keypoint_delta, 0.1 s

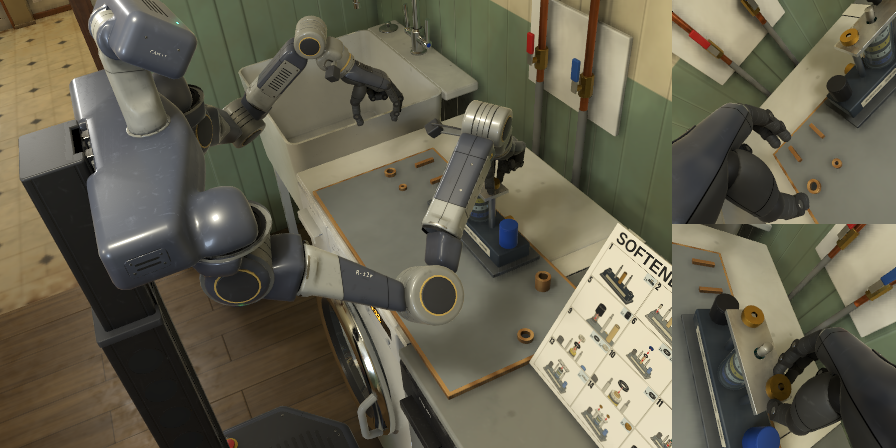R 192 812 1042, 0 100 -1, 40 1 92, 24, tips 14 28 124, 24 68 125, 6 67 125, -10 40 66, -21 39 59. L -22 775 1278, 0 100 0, -99 0 -12, 60, tips 15 -9 124, 24 -84 125, 7 -85 126, -10 -40 66, -21 -40 59. Base. Camera 1839, -9 64 76, 99 15 0

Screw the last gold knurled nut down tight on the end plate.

R498499499498501525505501479t502510497i499494499m500494498r500500497l501500497 L499499500496501499505501500t500500500i500500500m500501500r500500500l499500500
